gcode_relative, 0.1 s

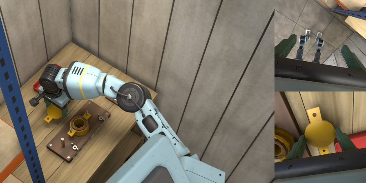R 613 -519 893, 0 0 -100, 93 -37 0, 70. L 431 -40 1075, 0 0 -100, 0 -100 0, 110. Base. Camera 238 244 2231, 5 -57 -82, -97 -21 8

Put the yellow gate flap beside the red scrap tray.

T1 G91 G1 X-0.2 Y-0.1 Z-12.5 A0.0 B0.0 C0.0 S59.8
